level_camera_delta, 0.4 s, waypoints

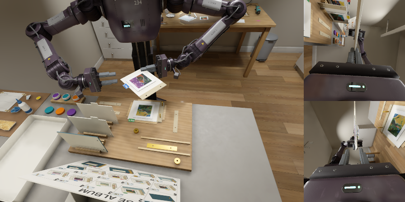R -214 438 566, 99 5 14, -4 100 -5, 30. L -80 450 627, -97 -1 -25, 1 -100 -1, 2. Base. Camera 663, -6 73 68, 100 8 0

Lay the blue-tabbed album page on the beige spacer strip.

R436490472452474535500 L453555476504453508498 B500500500
